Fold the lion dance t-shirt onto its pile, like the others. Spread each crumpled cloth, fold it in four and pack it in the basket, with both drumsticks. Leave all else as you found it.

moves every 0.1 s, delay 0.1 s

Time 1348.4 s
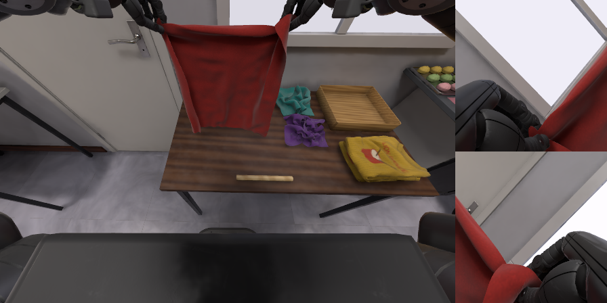C558 R530534343476587543458450576000t514535605i523543606m504542607r490538602l477539592e614534276 L464534344522587544460549423000t518465603i519452606m503456604r489461602l477459592e382525269 E500558

hold
hold
hold
hold
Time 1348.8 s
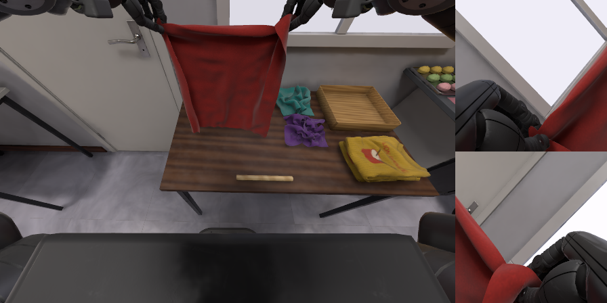C558 R530534343476587543458450576000t514535605i523543606m504542607r490538602l477539592e614534276 L464534344522587544460549423000t518465603i519452606m503456604r489461602l477459592e382525269 E500558

hold
R500501496500500498500 L500501496500500502500
R500503492500501495500 L501503493499500505500
R500506489499501493500 L502505489499500507500
R500507487499501491500 L503506487499501508500
R500509485498500491500 L503507485499501509500
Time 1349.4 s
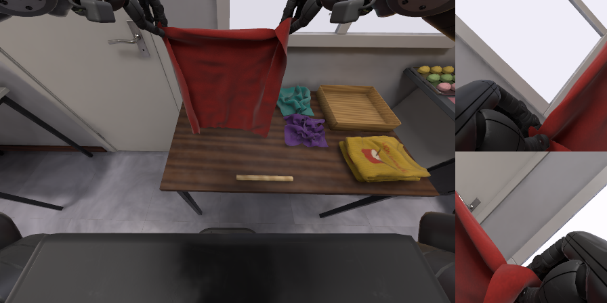C558 R530535341480588543457453577000t514535605i523543606m504542607r490538602l477539592e614534276 L465535342518588543458547422000t518465603i519452606m503456604r489461602l477459592e382525269 E500558

R500510484498500490500 L504509484498502509500
R500511482497500490500 L504510483497501510500
R500512481497500490500 L504512481497502510500
R500513480496500491500 L504512480496502509500
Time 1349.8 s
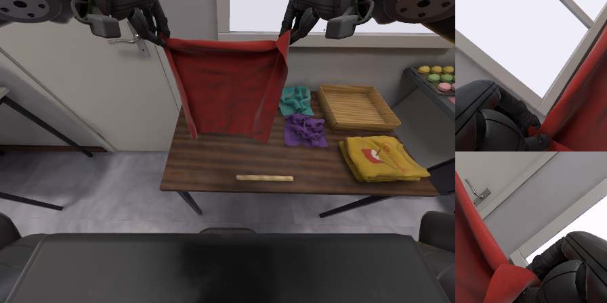C558 R530538337489590542452459577000t514535605i523543606m504542607r490538602l477539592e613533277 L466538338511590542453541422000t518465603i519452606m503456604r489461602l477459592e383524269 E500558

R500515478495500491500 L503514478495502509500
R500516477494500492500e500491496 L503515477494501508500
R500517476493500493500e501489494 L502516476493501507500
R501518473491499494500e502487490 L502518473491501506500
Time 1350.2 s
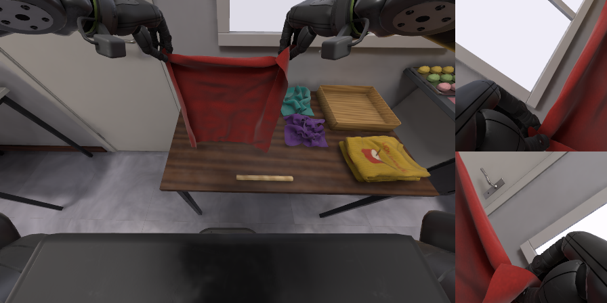C558 R530542331497593537449467579000t514535605i523543606m504542607r490538602l477539592e613531276 L466543331503593537448533421000t518465603i519452606m503456604r489461602l477459592e383523269 E500558

R501520469489500496500e503487488 L501519470489501504500
R501522466487500498500e504491488 L501521467487500502500
R501523465485500499500e504493489 L500523465486500501500
R501525468486500500500e505496489 L500524468486500500500
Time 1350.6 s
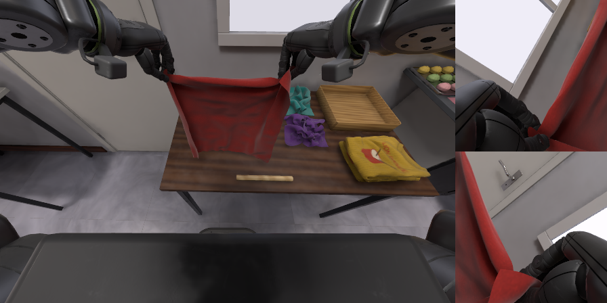C558 R530549322501596527447477582000t514535605i523543606m504542607r490538602l477539592e614527273 L467549322499596527446522419000t518465603i519452606m503456604r489461602l477459592e383522269 E500558

R501526475488500501500e504500492 L500526474488500499500
R501528490e503505497 L500527489
R500528506497500501500 L500529504497500499500
R500529521501500500500 L499529520501500500500
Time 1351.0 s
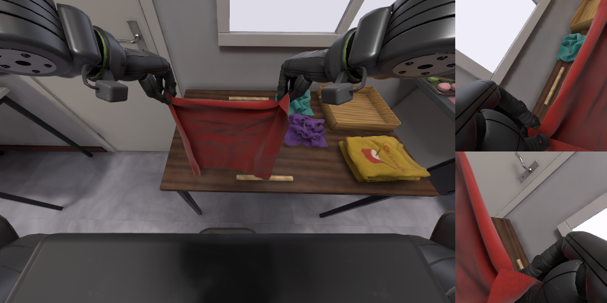C558 R530556315500599517447486584000t514535605i523543606m504542607r490538602l477539592e615527271 L467556316500599516446514417000t518465603i519452606m503457604r489461602l477459592e382524268 E500558

R500528530504500500500 L499529529504500500500e502510512
R500527534506500500500 L499527535506500500500e504509513
R500526536507500500500 L499526536507500500500
R500526535507500500500 L499525536507500500500
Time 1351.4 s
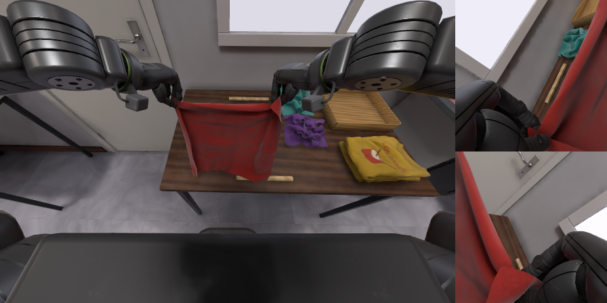C558 R530565324500598519447484584000t514535605i523543606m504542607r490538602l477539592e615531273 L467565324500598519446516417000t518465603i519453606m503457604r489461602l477459592e382527271 E500558

R500527536506500500500 L498526536507500500500
R500528535506500500500 L498528535507500500500
R500530534506500500500 L498530534506499500500
R500531533506500500500 L499531534506499500500
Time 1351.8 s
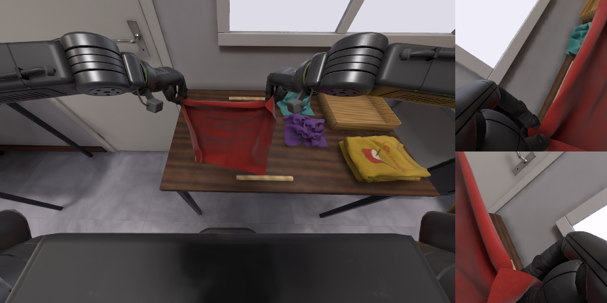C558 R530572334500597524447480582000t514535605i523543606m504542607r490538602l477539592e613535277 L467572334500597524446521418000t518465603i519452606m503457604r489461602l477459592e384530275 E500558

R500532533506500500500 L499532533506500500500
R500533532505500500500 L499532533506500500500
R500534532505500500500 L499533532505500500500e509515517
R500534531505500500500 L498534532505500501500e509516517
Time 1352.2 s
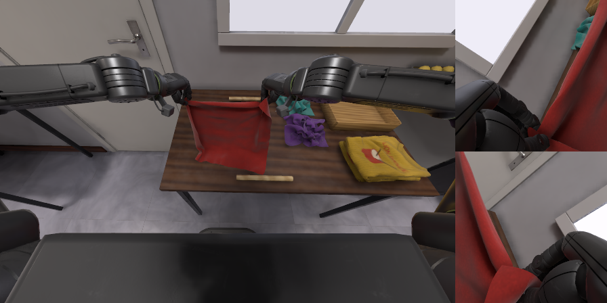C558 R530582345501595530447475581000t514535605i523543606m504542607r490538602l477539592e611540282 L467582346501595530447526419000t518465603i519452606m503457604r489461602l477459592e386535280 E500558

R500534531505500500500 L498534531505500501500e510516517
R500534531505500500500 L498534531505500500500e511519517
R500534531505500500500 L499533531505500500500
R501534531505500500500 L499533531505500500500
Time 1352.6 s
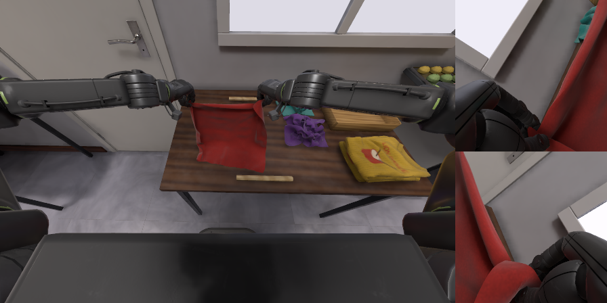C558 R530593355501594534447471580000t514535605i523543606m504542607r490538602l477539592e609546286 L466593355500594534446529421000t518465603i519452606m503457604r489461602l477459592e389540285 E500558

R501533530505500500500 L499532530505500500500
R501532530 L499531530505500500500
R500531529504500500500 L498531530505500500500
R500531529504501500500 L498530529505500500500
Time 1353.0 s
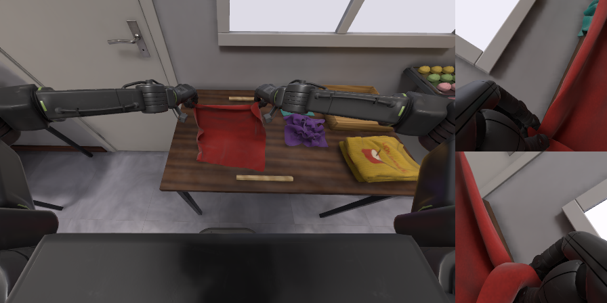C558 R530603364500592538447468579000t514535605i523543606m504542607r490538602l477539592e605552290 L466603365500593538446532422000t518465603i519452606m503457604r489461602l477459592e392547290 E500558

R500530529505500500500 L499530529504500500500
R500530528 L499529528504500500500
R501529527504500500500e483519511 L499529527504500500500e517522513
R500528526504500500500e482519511 L498528527504500500500e518522512
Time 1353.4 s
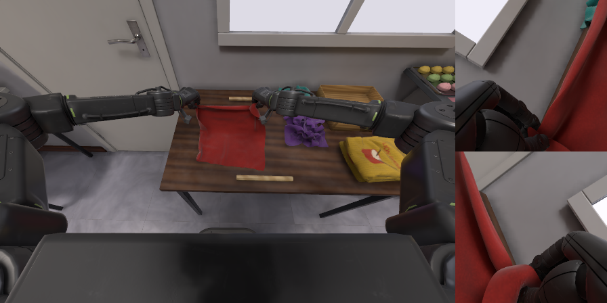C558 R530610372501591541447465577000t514535605i523543606m504542607r490538602l477539592e601559293 L466611373501591541446535423000t518465603i519452606m503457604r489461602l477459592e396553294 E500558

R501528526504501500500e482520510 L499527526504500500500e518522510
R500526525504500500500 L499526525504499500500e518523510
R500526524504500500500 L499525524504499501500
R501525523 L499524523504500501500
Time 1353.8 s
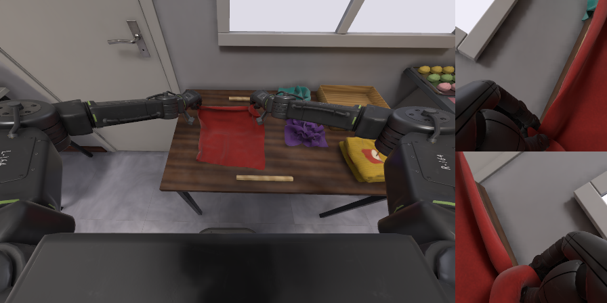C558 R529620382501589545447462576000t514535605i523543606m504542607r490538602l477539592e595564296 L466620382501590544447538424000t518465603i519452606m503457604r489461602l477459592e401560297 E500558

R501524522503500500500 L499523523504500500500
R501523521503501500500 L498522522
R501522520503501500500 L498522521503500500500
R501521519503501500500 L498520519503500500500
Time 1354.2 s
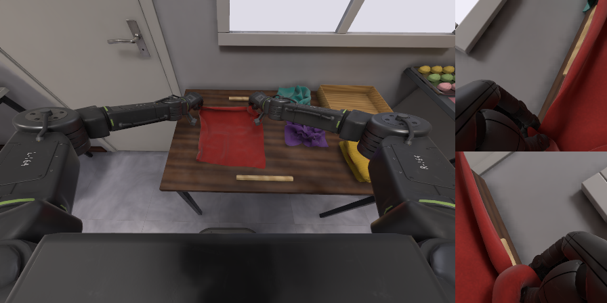C558 R529627389501588547447460575000t514535605i523543606m504542607r490538602l477539592e590570298 L466627389501588547446540426000t518465603i519452606m503457604r489461602l477459592e407566299 E500558

R500520518503500500500 L499520518m500503499
R501520516 L499518516
R501518514502500500500 L499517515502499501500
R501517512 L499516513l500501500
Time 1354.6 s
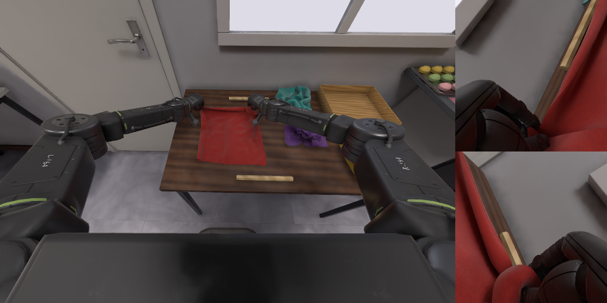C558 R529633394500587549447458574000t514535605i523543606m504542607r490538602l477539592e584576299 L466633395501587549446542427000t518465603i519453606m503457604r489461602l477459592e412572301 E500558

R501515510 L499515510
R501511507 L499510507501500500500i498513495
L499506503
hold
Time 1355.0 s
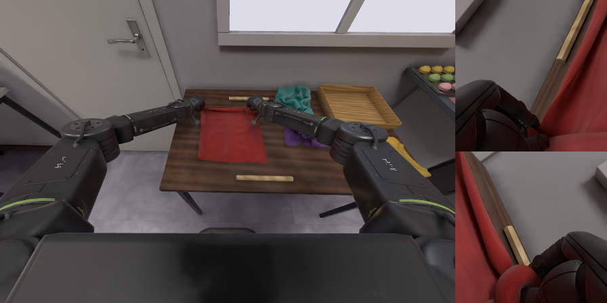C558 R529637398500587550447458574000t514535605i523543606m504542607r490538602l477539592e579579300 L466638398500587550446542427000t517465603i518452606m503457604r489461602l477460592e417577301 E500558

hold
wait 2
Rt501515493i494490496m499494496r499503501l499503501 L499499500t497490496i500511496m500501499r500498501l499497500
R502499500t500500498i495502499m499507499r499510501l497511502 L499498500t496503500i500498499m500490501r499490501l497490502
Rt499482500i497516500m499519499r498522502l498524501 L498498500t495519502i500486500m500480501r498474502l499476501
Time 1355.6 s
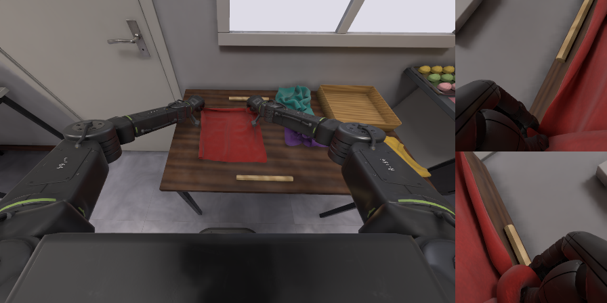C558 R529638398500587550447458574000t513535605i522544606m504542607r489538602l477540592e578580300 L466638398501587550446542427000t517465603i518452606m503457604r489460602l477459592e418578301 E500558

R502498500t500476500i500521499m500527500r500524500l500524500 L498497500t496524502i500482500m500478501r499475500l501475500
R501498500t500478500i499517499m500519499r501516500 L499497500t498521501i500483499r501483499
R501498500t500488500i499512499r502508499 L499497501t500511500i500491499m500493500r502493498l502492498
R501498500t500494500i499505500r501506499l501505499 Lt500504500r501497499l501497499
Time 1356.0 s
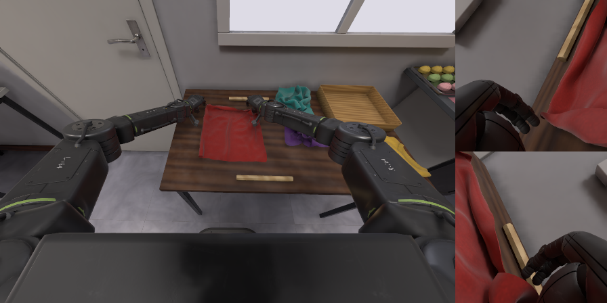C558 R530637399501587550448458574031t512518605i519560606m503563606r488560603l475563593e578580301 L465638399500587550446542427032t513482605i518438606m503437606r488437604l476436593e418577302 E500558

R501498500t500498500l501503499 L499497501t500501500l500498499
R501497500t500501500
R501497501t500501500 L499497500
L499497500
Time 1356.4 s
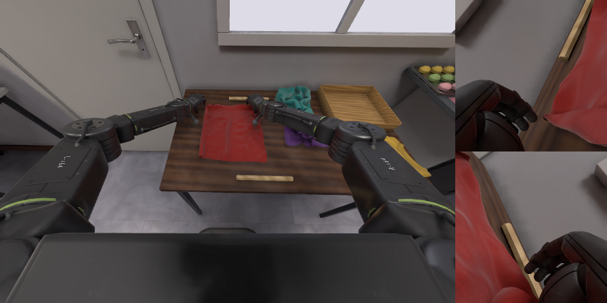C558 R530637399501587550447458574045t512510604i518568605m503568605r490568602l477569592e578579301 L465637399501587550446542427044t513489605i518432605m503433606r489432602l477430592e418577302 E500558

R501497501 L499497500
L499498500
hold
hold
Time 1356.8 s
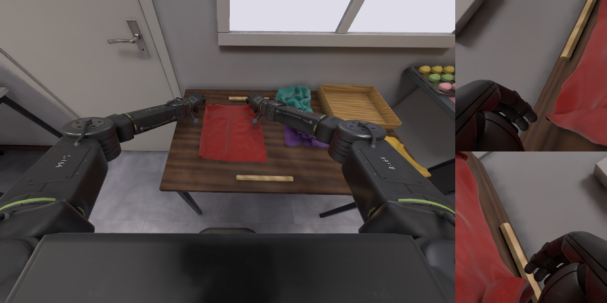C558 R530637400501587550447458574044t512511604i518568605m503568605r490568602l477570592e578579301 L465637400501587550446542427044t513489605i518432605m503433606r489432602l477430591e418576302 E500558

hold
R500495500498500501500 L500494500498499499500
R502490501495500501500 L498489502495499499500
R504485502492501502500 L496484503492498499500
R506481502489501502500 L494480502490497499500
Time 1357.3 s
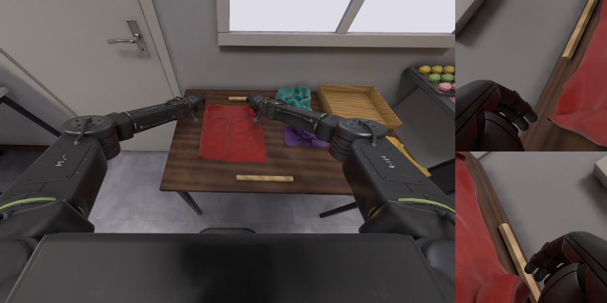C558 R530636400500587549448459574044t512511604i518568605m503568605r490568602l477570592e577577302 L465636400501587549447541426044t513489605i518432605m503433606r489432602l477430591e419575303 E500558

R508479500487503501500 L492478500488495499500
R509477498486504501500 L492477498487493499500
R510477493486506500500 L491477494486492499500
R512478489486507500500 L490477490486491499500
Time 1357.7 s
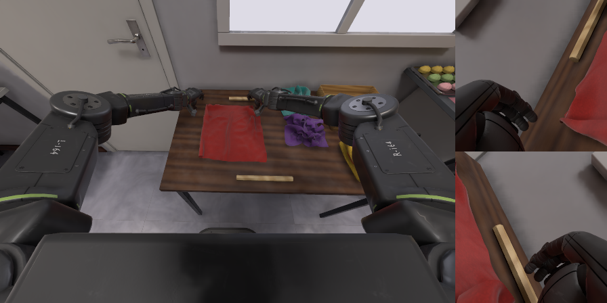C558 R531631400499592540449465579044t512511604i518568605m503568605r490568602l477570592e575562306 L464631401501592540449535421044t513489605i518432605m503433606r489432602l477430591e421561307 E500558

R512479485487509500500 L490479485487491500500
R512482482488509500500 L491481482488490500500
R510485480489509499500e498467497 L492485480489491500500
R507490479490507499500e504478496 L495489481490492500500
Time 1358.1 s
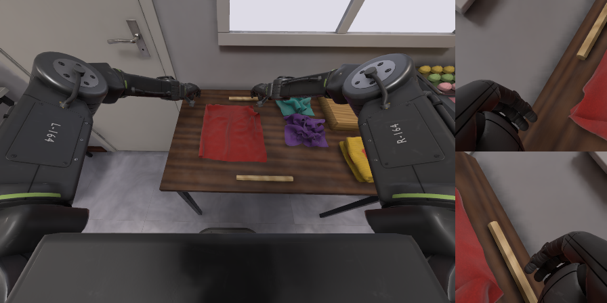C558 R535624397500597525456477587044t512511604i518568605m503568605r490568602l477570592e570546309 L461624397499597525458523412044t513489605i518432605m503433606r489432602l477430591e426545309 E500558

R504494483 L497494484
hold
R499498493498501500500
L501499496499500500500
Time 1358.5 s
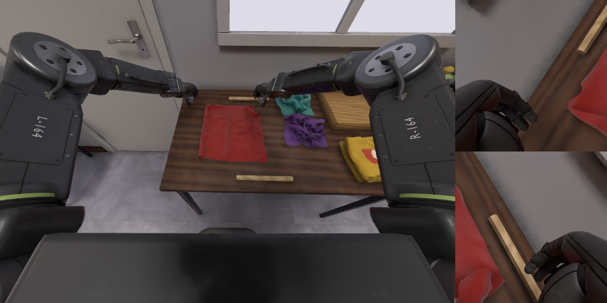C558 R537622393502598518461485591044t512511604i518568605m503568605r490568602l477570592e572540308 L459622393497598518464516408044t513489605i518432605m503433606r489432602l477430591e425539308 E500558

hold
hold
hold
hold
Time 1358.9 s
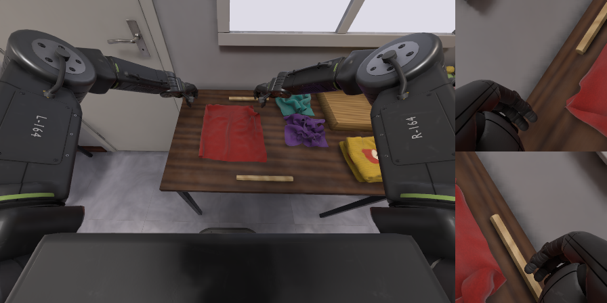C558 R537622392502599516462486591044t512511604i518568605m503568605r490568602l477570592e572540308 L459622393497599516464514408044t513489605i518432605m503433606r489432602l477430591e426539308 E500558

R500500497
hold
L500500497
L500500496
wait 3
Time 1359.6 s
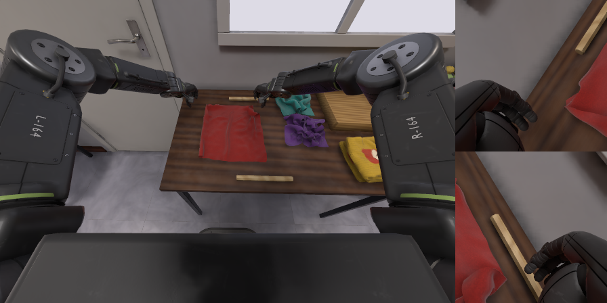C558 R537622392502599516462486591044t512511604i518568605m503568605r490568602l477570592e572540308 L459622392497599516464514408044t513489605i518432605m503433606r489432602l477430591e425539308 E500558

hold
R500500494499501500500t500497500i500503500m500503500r500503500l500503500 L504500494497504501500e501503501
R500500491499502501500t500493500i500507500m500507500r500507500l500507499e507502498 L508500491494509501500e494510500
R500500487498503501500e512503497 L513501487491515502500e486521498
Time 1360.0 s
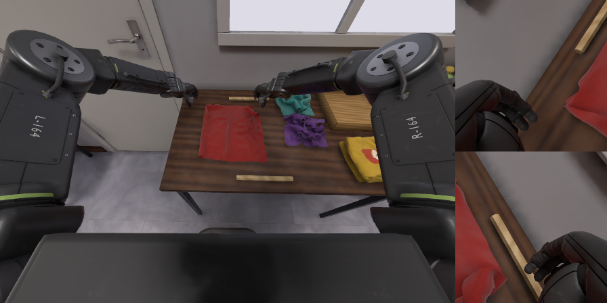C558 R537622392502599516462486592045t512511604i518568605m503569605r490569602l477570592e572540308 L459622392497599516464514408044t513489605i518432605m503433606r489432602l477430591e425539308 E500558

R500500484498504502500e516503495 L516501483490520503500
R500501482497505502500e516504495 L518501480488523503500
R500502481497505502500e516505495 L519501478488525504500
R500503480496506502500e516505494 L519502477487525504500
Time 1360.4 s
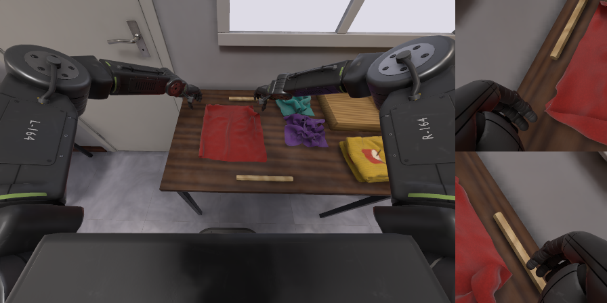C558 R537622388501599514466487593058t512504604i518574605m503575605r490575602l477576591e576540306 L463623388495600507448504414044t513489605i518432605m503433606r489432602l477430591e421544307 E500558

R501503480496506502500e515506495 L520504476488524505500
R501504479496506502500e515508495 L519505475489523505500
R500504479496507502500e513509496 L519507474490521506500
R500505480496507502500e512510496 L517509473491519506500
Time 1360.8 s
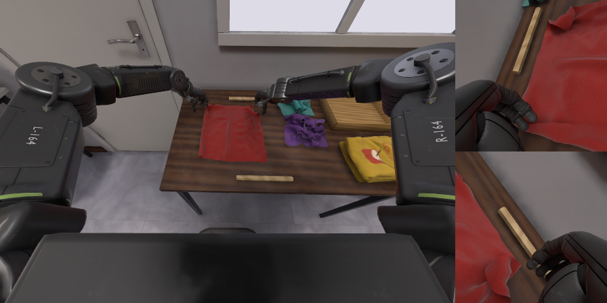C558 R537623383500600510472491596058t512504604i518574605m503575605r490575602l477576591e582542304 L469624381491599496429490430044t513489605i518432605m503433606r489432602l477430591e421550308 E500558

R500506480497507501500e511510496 L516510472492516506500
R500507481497507501500e509511497 L514511472494513505500
R499507482497507500500e509511496 L512512473495511505500
R498507483497507500500e506513498 L510513474497508503500
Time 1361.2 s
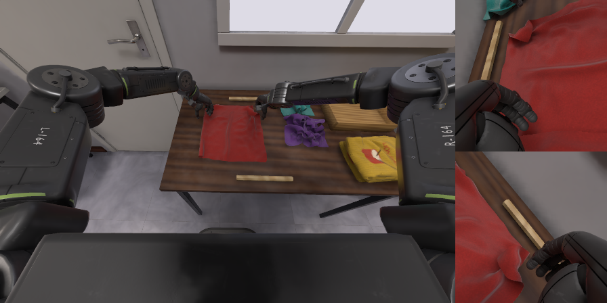C558 R537625377499600506479494598058t512504604i518574605m503575605r490575602l477576591e586544303 L474627373483598490418480446044t513489605i518432605m503433606r489432602l477430591e423551308 E500558

R498508485497507499500e503511499 L508514475498506502500
R497509486497506499500e501511500 L506516476
R497509487497506500500e499509501 L505518478499502501500
R497509489497505500500e498506501 L503522480
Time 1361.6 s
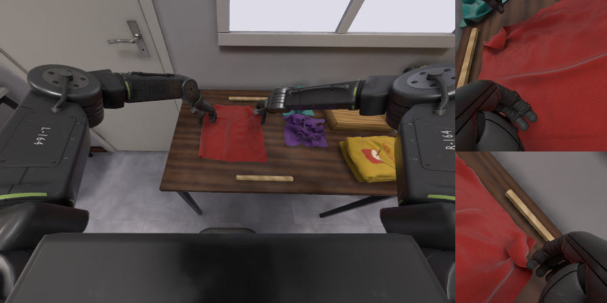C558 R536628372500600503487497599058t512504604i518574605m503575605r490575602l477576591e588548302 L476631366479597489415477453044t513489605i518432605m503433606r489432602l477430591e423551308 E500558

R497508490498504500500 L503523483
L501519488
hold
hold
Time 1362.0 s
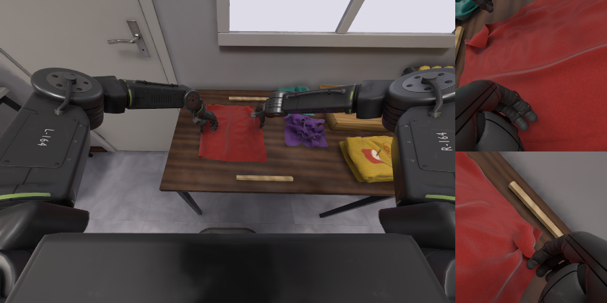C558 R536631369500600501491499600058t512504604i518574605m503575605r490575602l477576591e588549302 L477638361479597488415476453044t513489605i518432605m503433606r489432602l477430591e422553308 E500558

hold
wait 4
L500499500
hold
L500499500
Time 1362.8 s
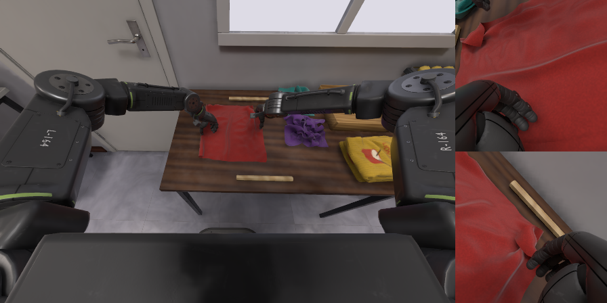C558 R535631369500600500492500600058t512504604i518574605m503575605r490575602l477576591e588549302 L477639360479597488415476453044t513489605i518432605m503433606r489432602l477430591e422553308 E500558

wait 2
L495499499
L491500499
L485500498
L481501498
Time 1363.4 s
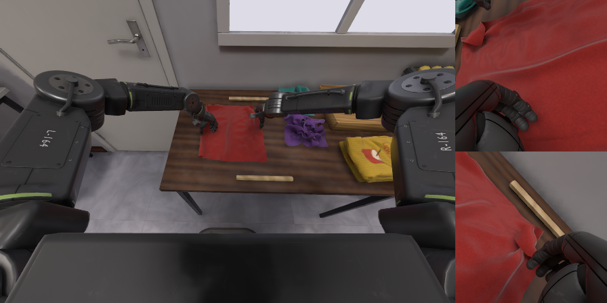C558 R535631369500600500492500600058t512504604i518574605m503575605r490575602l477576591e587549302 L476639360479597488415476453044t513489605i518432605m503433606r489432602l477430591e422554308 E500558

L478500498
L475500498
L473499498
L471500498
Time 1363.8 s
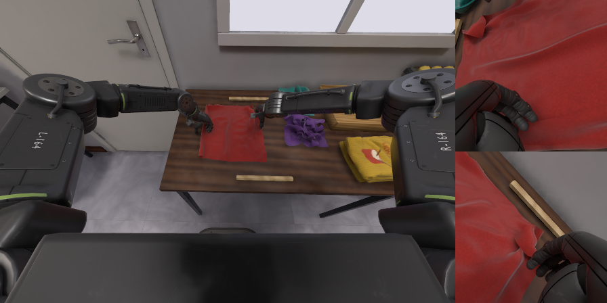C558 R535631369500600500492500600058t512504604i518574605m503575605r490575602l477576591e588549302 L471639360479597488415476453044t513489605i518432605m503433606r489432602l477430591e418554306 E500558

L470500498e484500492
L470499498
L469499498
L469499498
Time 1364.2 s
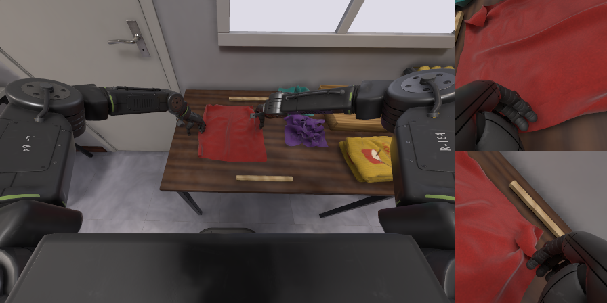C558 R535631369500600500492500600058t512504604i518574605m503575605r490575602l477576591e588550302 L461640360479597488415476453044t513489605i518432605m503433606r489432602l477430591e412555304 E500558

L471499498
L473497499
L478494499
L481490499
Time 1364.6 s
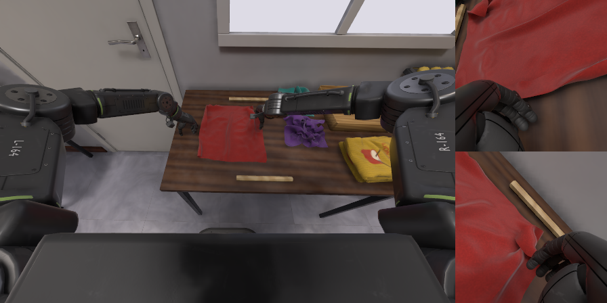C558 R535632369500600500492500600058t512504604i518574605m503575605r490575602l477576591e588550302 L453640360479597488415476453044t513489605i518432605m503433606r489432602l477430591e407555301 E500558

L486487498
L489485498
L493488499
hold
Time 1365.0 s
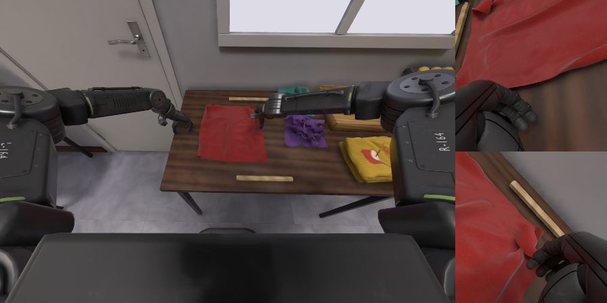C558 R535632369500600500492500600058t512504604i518574605m503575605r490575602l477576591e588550302 L448638360479597488415476453044t513489605i518432605m503433606r489432602l477430591e403554299 E500558

hold
hold
hold
R500502499499502500500 L509494498
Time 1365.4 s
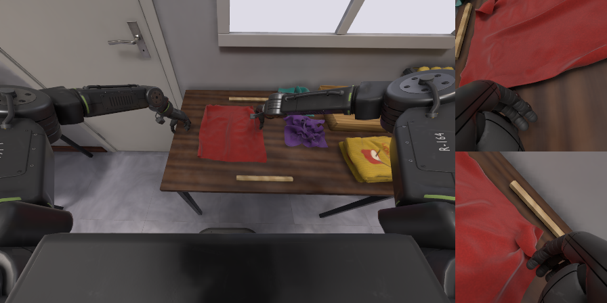C558 R535632369500600500492500600058t512504604i518574605m503575605r490575602l477576591e588550302 L446635360479597488415476453044t513489605i518432605m503433606r489432602l477430591e402553298 E500558

R500506500499504500500 L518490498
R500510500499505500500 L530488499e515491511
R501513501500506500500 L538489499e521489513
R501514500500505500500 L546494496
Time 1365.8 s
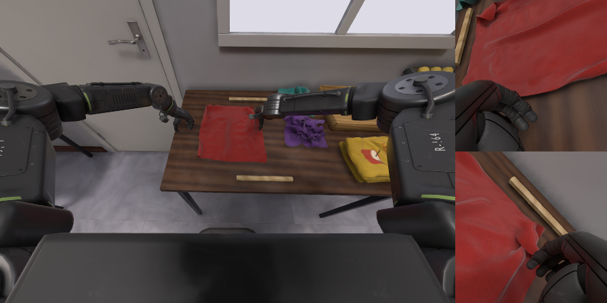C558 R535633369500600500494500600058t512504604i518574605m503575605r490575602l477576591e587551303 L450633360479597488415476453044t513489605i518432605m503433606r489432602l477430591e404552299 E500558

R501515500500504500500 L551500493
R500516499 L549506492
R500516499 L543512492
R500514499 L533519493
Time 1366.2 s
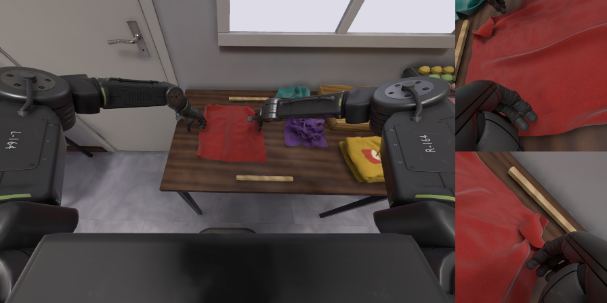C558 R535638370500600499499501600058t512504604i518574605m503575605r490575602l477576591e585554303 L466633359478597488415475453044t513489605i518432605m503433606r489432602l477430591e411549304 E500558

R500512499 L523523495
L514519496
hold
L503505498
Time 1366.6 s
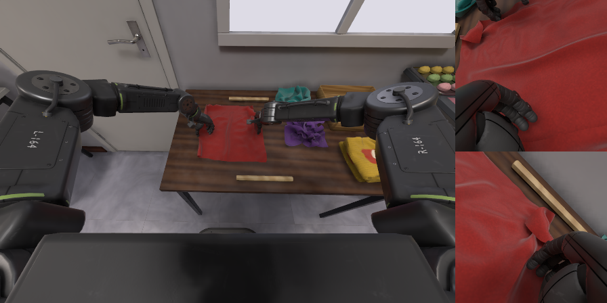C558 R535641370500600499499501600058t512504604i518574605m503575605r490575602l477576591e584557304 L473638357479597488415475453044t513489605i518432605m503433606r489432602l477430591e417552306 E500558

Le503501501
hold
hold
hold
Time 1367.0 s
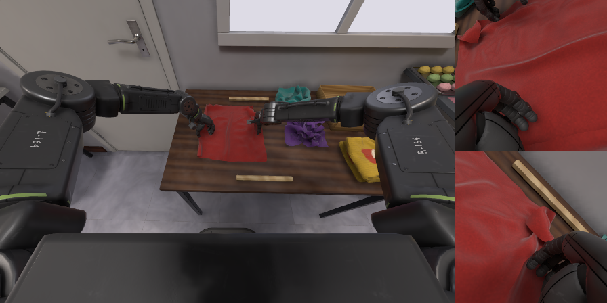C558 R535641370500600499499501600058t512504604i518574605m503575605r490575602l477576591e584557304 L474640357479597488415476453044t513489605i518432605m503433606r489432602l477430591e418553307 E500558

L500499498500501500500
R500501499
hold
R500503499
hold
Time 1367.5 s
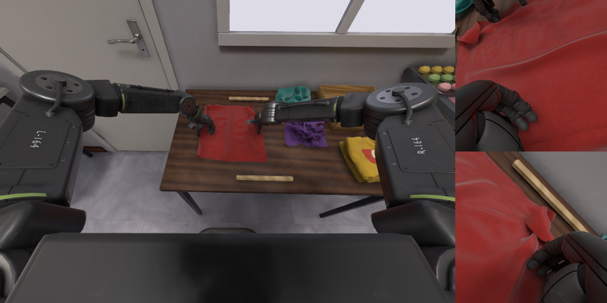C558 R535642370500600499499501600058t512504604i518574605m503575605r490575602l477576591e584557304 L474639357479597488415476454044t513489605i518432605m503433606r489432602l477430591e418553307 E500558

R500503499
hold
Ri499500500m501500501
hold
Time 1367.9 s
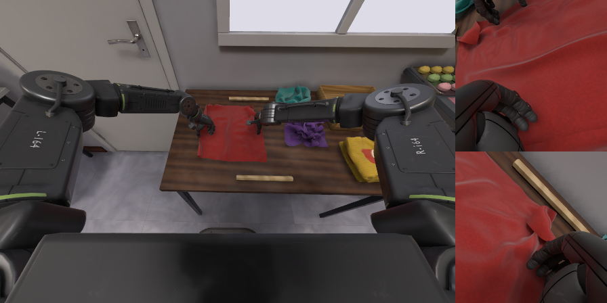C558 R535642370500600500499500600058t512504604i518574605m503575605r490575602l477576591e584558304 L474639357479597488415476454044t513489605i518432605m503433606r489432602l477430591e418553307 E500558

L500500500
hold
hold
R500502498
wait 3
Rm500501501
L500500499
hold
L499501499
L493501499
